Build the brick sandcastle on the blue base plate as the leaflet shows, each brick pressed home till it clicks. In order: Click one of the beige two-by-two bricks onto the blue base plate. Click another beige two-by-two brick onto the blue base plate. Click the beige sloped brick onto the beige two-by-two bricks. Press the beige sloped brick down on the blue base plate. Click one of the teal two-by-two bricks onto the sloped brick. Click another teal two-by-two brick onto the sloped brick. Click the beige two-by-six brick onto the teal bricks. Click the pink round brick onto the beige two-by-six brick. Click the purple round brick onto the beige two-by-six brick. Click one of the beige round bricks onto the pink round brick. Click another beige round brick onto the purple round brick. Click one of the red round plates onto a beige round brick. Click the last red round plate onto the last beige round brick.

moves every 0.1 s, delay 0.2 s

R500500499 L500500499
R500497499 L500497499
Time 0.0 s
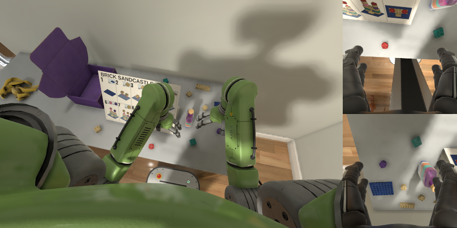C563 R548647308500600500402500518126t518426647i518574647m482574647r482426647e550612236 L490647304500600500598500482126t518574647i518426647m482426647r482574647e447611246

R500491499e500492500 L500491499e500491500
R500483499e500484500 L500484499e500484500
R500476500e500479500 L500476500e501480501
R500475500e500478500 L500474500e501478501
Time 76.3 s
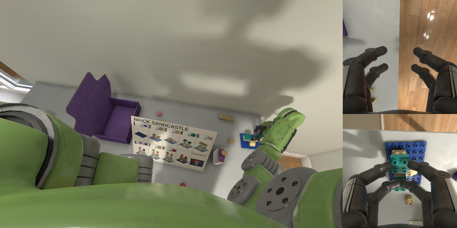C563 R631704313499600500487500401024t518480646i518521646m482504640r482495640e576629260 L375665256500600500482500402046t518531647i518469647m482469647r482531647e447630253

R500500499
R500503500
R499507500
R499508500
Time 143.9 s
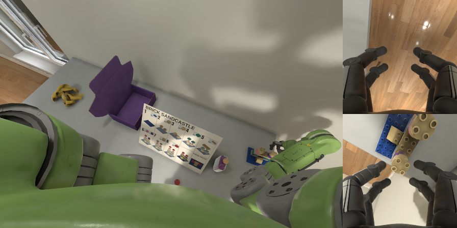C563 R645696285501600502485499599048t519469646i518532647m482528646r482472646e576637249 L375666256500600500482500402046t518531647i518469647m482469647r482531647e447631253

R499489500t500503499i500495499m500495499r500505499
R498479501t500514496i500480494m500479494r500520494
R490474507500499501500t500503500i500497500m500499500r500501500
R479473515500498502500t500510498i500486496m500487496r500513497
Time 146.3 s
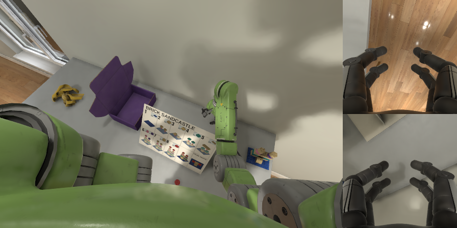C563 R553685337500600499441501581038t519473646i518527647m482527647r482474646e550638262 L375667256500600500482500402046t518531647i518469647m482469647r482531647e448631253

R493506503
hold
R501500499501499500500
R502499499
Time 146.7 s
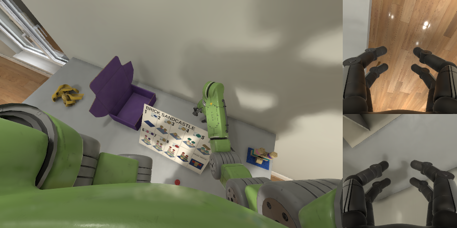C563 R546690340500600500441500581038t519473646i518527647m482527647r482474646e549638264 L375667256500600500482500402046t518531647i518469647m482469647r482531647e447631253

hold
B500500501
B501503511
B503508528
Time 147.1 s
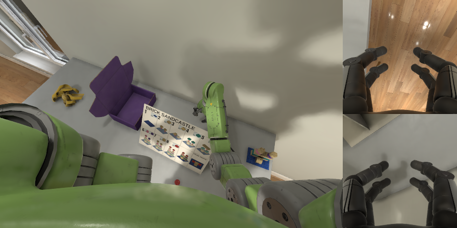C563 R546689340500600501440500580038t519473646i518527647m482527647r482474646e549638264 L375667256500600500482500402046t518531647i518469647m482469647r482531647e447631253

B504512544
B505514551
B505513547
B504509534
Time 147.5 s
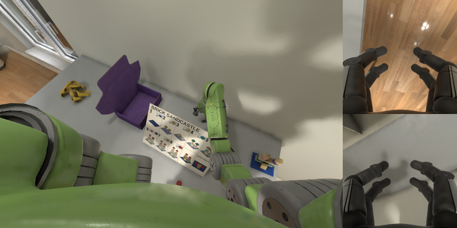C563 R546690340500600501440499580038t519473646i518527647m482527647r482474646e546638265 L375667256500600500482500402046t518531647i518469647m482469647r482531647e445631253

B501504515
hold
hold
hold
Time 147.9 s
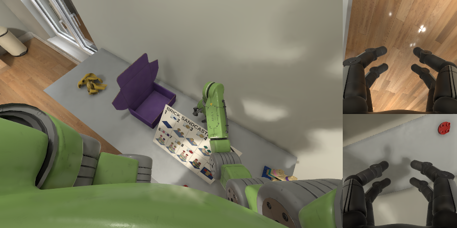C564 R548689339501600501440500580038t519473646i518527647m482527647r482474646e551638262 L376668255500600500482500402046t518531647i518469647m482469647r482531647e450631252

hold
R497500501
hold
hold
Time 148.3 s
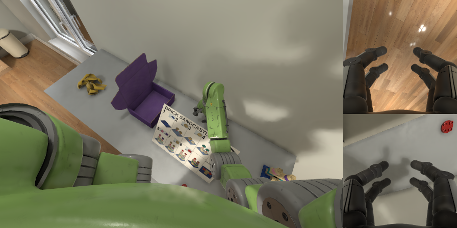C563 R546690340500600501440499580038t519473646i518527647m482527647r482474646e548638264 L375667256500600500482500402046t518531647i518469647m482469647r482531647e447631253

hold
hold
R493497506500500501500e498503511
R482495515498500502500
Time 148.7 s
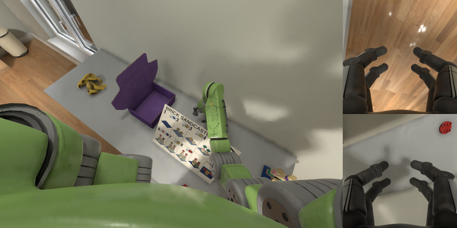C563 R546690340500600501440500580038t519473646i518527647m482527647r482474646e549638263 L375667256500600500482500402046t518531647i518469647m482469647r482531647e448631253

R471495526496500505500
R462498532495499507500
R456506530497496505500
R453513522500492501500
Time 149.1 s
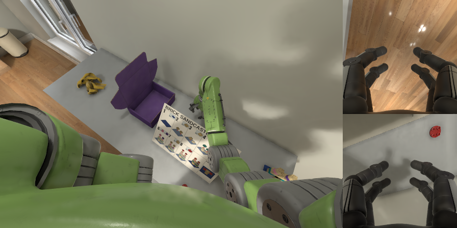C563 R537687348495600497440500580038t519473646i518527647m482527647r482473646e546633277 L375665256500600500482500402046t518531647i518469647m482469647r482531647e447630253

R457522513504490497500
R464527507506491495500
R477525503505494496500
R490518501504497499500
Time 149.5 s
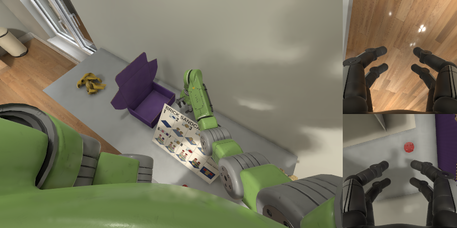C563 R519694357497600496432501573038t519473646i518527647m482527647r482473646e537628284 L375666256500600500482500402046t518531647i518469647m482469647r482531647e447630252

R498511500
hold
hold
hold
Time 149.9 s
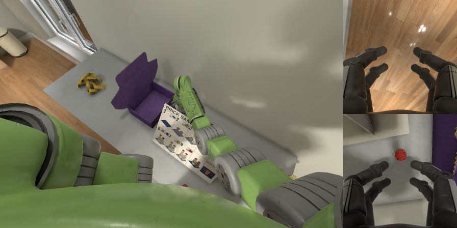C563 R514701358500600499429500570038t519473646i518527647m482527647r482473646e536628285 L376666256500600500482500402046t518531647i518469647m482469647r482531647e448630253

R500511499500499500500
R499522500
R500529500501499500500
R500529500501499500500
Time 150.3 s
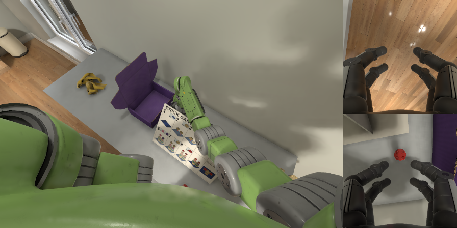C563 R514704358500600499428500570038t519473646i518527647m482527647r482473646e535627287 L375666256500600500482500402046t518531647i518469647m482469647r482531647e447630253

R501524499
R501515499
R501507498
hold
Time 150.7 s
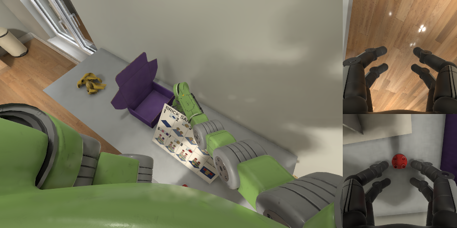C563 R514715359500600500428500569038t519473646i518527647m482527647r482473646e534623290 L375666256500600500482500402046t518531647i518469647m482469647r482531647e448630253

hold
Rt500502500i500497500m500497500r500502500
Rt500507500i500491500m500492500r500508500
Rt500511500i500488500m500488500r500511500
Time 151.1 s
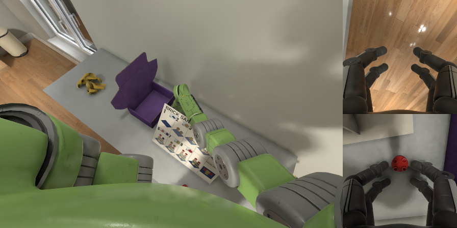C563 R514716359500600500428500569038t519473646i518527647m482527647r482474646e534624290 L375666256500600500482500402046t518531647i518469647m482469647r482531647e447630253

Rt500511500i500488500m500488500r500511500
Ri500494500m500495500r500510500
Rt500497500i500500499m500495500r500505500
Rt500501500i500496499m500498500r500501500
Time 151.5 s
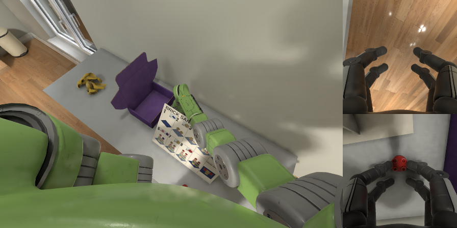C563 R514716359500600500428500569019t519483647i518518648m482515647r482484646e534624290 L375666256500600500482500402046t518531647i518469647m482469647r482531647e447630253

Rt500505498i500490496m500492497r500505497
Rt500507498i500489496m500492496r500506497
Ri500490497
Rt500507498i500489497m500496499r500504499
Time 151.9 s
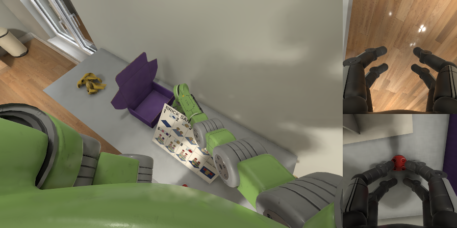C563 R514716359500600500428500569015t519484646i518515646m482510645r482489645e534624290 L375666256500600500482500402046t518531647i518469647m482469647r482531647e448630253

Rt500508498i500488496m500496499r500504499
Rt500509497i500486495m500495498r500505498
R501500498t500510496i500485494m500494497r500506497
R501491499i500484494m500493497r500507497
R502479498t500511495i500482492m500492496r500508496
R508464498
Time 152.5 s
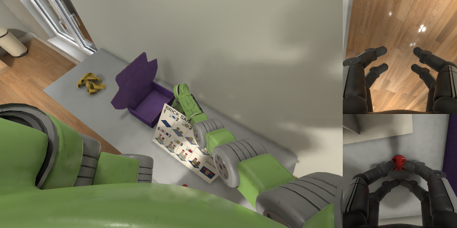C563 R514716359500600500428500569015t519484647i518515647m482506643r482493644e534624289 L375666256500600500482500402046t518531647i518469647m482469647r482531647e448630253

R517455496499499500500
R525452496499498501500
R532455495498498501500
R538461492497498502500
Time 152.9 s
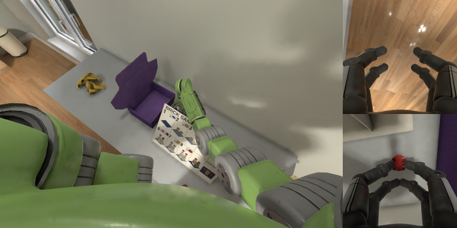C563 R518700358499600500427499568015t519484646i518515647m482505643r482493643e539630283 L376666256500600500482500402046t518531647i518469647m482469647r482531647e448630253

R542466488496497502500
R545473482496497502500
R547479478496497502500
R548485474496496502500
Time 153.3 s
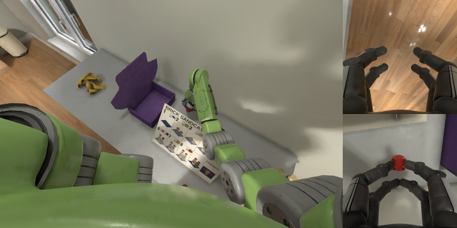C563 R534684354496600497424499565015t519484646i518515647m482505643r482493643e546631279 L375666256500600500482500402046t518531647i518469647m482469647r482531647e447630253

R548488472496496502500
R547492470496496502500
R547495469496496501500
R548497469496496501500
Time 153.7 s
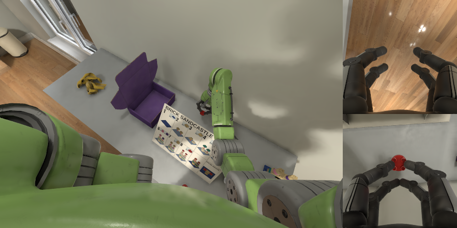C563 R553678343493599493421499561015t519484646i518515647m482505643r482493643e554632271 L375665256500600500482500402046t518531647i518469647m482469647r482531647e447630253

R548497470497496501500
R548497470498496500500
R548498470498496500500
R549498471499497499500
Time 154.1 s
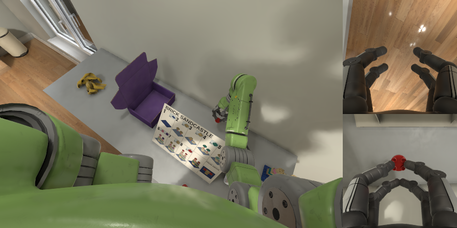C563 R573676330491599489418499557015t519484646i518515647m482505643r482493643e559631264 L375665256500600500482500402046t518531647i518469647m482469647r482531647e447630253

R549499472500497499500
R550499473501497498500
R550499473501498498500
R550499474502499498500
